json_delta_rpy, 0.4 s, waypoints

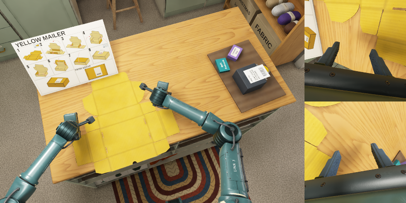R 646 -227 92, 42 -28 -87, 74 -46 50, 70. L 617 201 110, 45 1 -89, -89 14 -44, 70. Base. Camera 204 -23 1139, 36 -12 -92, -32 -95 0

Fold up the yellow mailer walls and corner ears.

{"right": {"position": {"x": -0.2, "y": -0.3, "z": -10.6}, "rotation": {"roll": 0.5, "pitch": -0.2, "yaw": 0.4}}, "left": {"position": {"x": 16.9, "y": 26.3, "z": -33.9}, "rotation": {"roll": -4.0, "pitch": -2.6, "yaw": 7.7}}}
